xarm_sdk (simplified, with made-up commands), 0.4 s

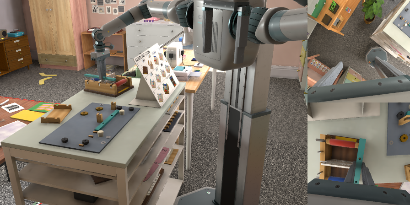R 389 -723 116, -1 0 -100, 84 54 -1, 21. L 384 418 496, 0 0 -100, 0 -100 0, 128. Base. Camera 923 1087 698, -41 -83 -38, -89 45 -2
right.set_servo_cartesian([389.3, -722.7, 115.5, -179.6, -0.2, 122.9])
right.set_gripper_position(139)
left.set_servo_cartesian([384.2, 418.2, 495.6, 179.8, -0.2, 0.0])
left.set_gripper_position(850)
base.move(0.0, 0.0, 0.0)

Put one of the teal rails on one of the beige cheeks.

right.set_servo_cartesian([389.9, -721.0, 116.0, -179.6, -0.2, 122.9])
right.set_gripper_position(0)
left.set_servo_cartesian([384.4, 418.1, 495.5, 179.7, -0.2, 0.0])
base.move(0.0, 0.2, 0.0)
